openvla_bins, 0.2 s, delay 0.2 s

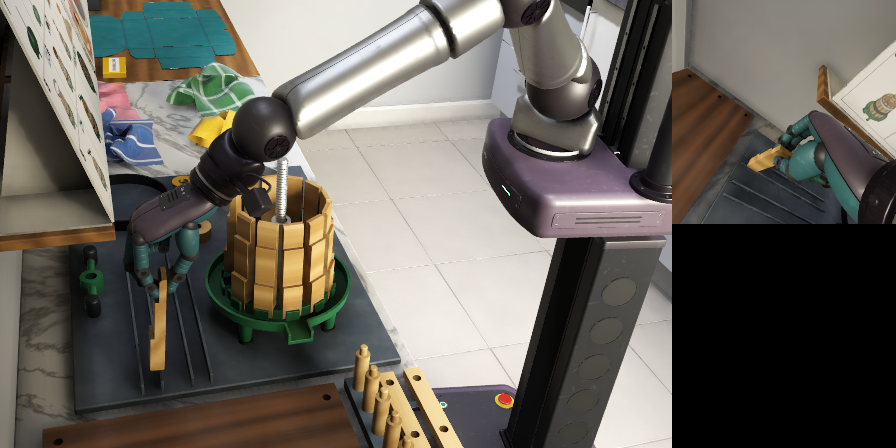R -218 75 995, -16 84 52, -94 3 -34, 3, tips 15 35 124, 23 54 125, 5 53 125, -9 40 60, -20 38 55. Base. Camera 791, 7 -84 -54

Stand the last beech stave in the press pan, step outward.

137 99 145 145 139 108 0 128 128 128 128 128 128 128 128 128 128 128 128 128 128 128 128 128 128
